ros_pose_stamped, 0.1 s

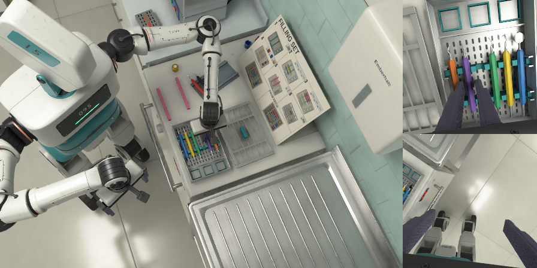R 430 -92 345, 0 0 -100, 0 -100 0, 128. L 408 302 33, -1 0 -100, -46 -89 0, 21. Base. Camera 746 -164 1576, -22 28 -93, 73 68 3
right_pose: {position: {x: 0.4304, y: -0.0919, z: 0.3449}, orientation: {x: -1.000, y: 0.000, z: 0.000, w: 0.000}}
right_gripper: {position: 0.1280}
left_pose: {position: {x: 0.4079, y: 0.3021, z: 0.0331}, orientation: {x: -0.971, y: 0.239, z: 0.004, w: 0.000}}
left_gripper: {position: 0.0208}
base: {forward: 0.0000, left: 0.0000, turn_left: 0.000}

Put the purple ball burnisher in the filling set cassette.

right_pose: {position: {x: 0.4306, y: -0.0921, z: 0.3448}, orientation: {x: -1.000, y: 0.000, z: 0.000, w: 0.000}}
left_pose: {position: {x: 0.4083, y: 0.3027, z: 0.0329}, orientation: {x: -0.971, y: 0.239, z: 0.003, w: 0.002}}
left_gripper: {position: 0.0259}
